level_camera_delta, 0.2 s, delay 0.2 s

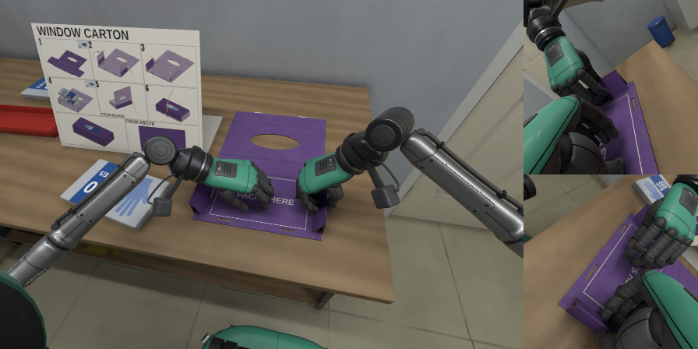R 109 447 267, 17 99 0, -98 17 12, 10, tips 17 29 124, 21 53 123, 4 54 124, -12 55 120, -28 56 109. L -30 452 273, 27 96 0, -96 27 3, 25, tips 14 -27 125, 20 -67 125, 4 -67 126, -12 -67 122, -28 -69 109. Base. Head 12 45. Camera 476, -2 78 62, 100 3 0

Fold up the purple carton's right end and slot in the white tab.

R500501501499500500490t503532488i499490495m500495498r500500500l500500500 L503493506497501499512t505512502i500500500m500500500r500500500l499500500 B500500500
